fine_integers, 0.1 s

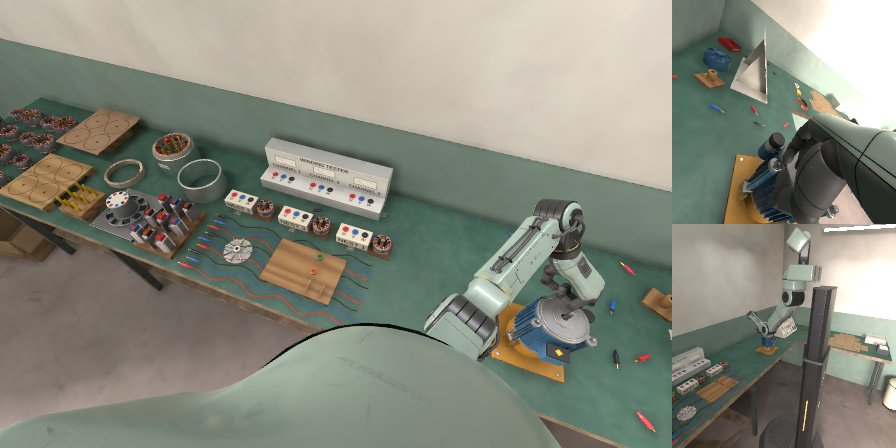R 578 -421 184, -3 -4 -100, -48 -88 5, 6, tips 22 39 128, 24 74 131, 7 52 89, -13 47 80. Base. Head 19 54. Camera 100 25 923, 55 19 -81, 33 -94 0
57781,-42086,18436,30037,-7616,-278,574,2188,3853,12832,2413,7448,13087,746,5227,8893,-1320,4712,8008,0,0,0,3360,9496

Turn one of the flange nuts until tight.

58125,-42796,18262,30661,-4549,-174,564,2124,3837,12830,2411,7427,13086,740,5238,8917,-1335,4847,8291,14,0,-7,3333,9502
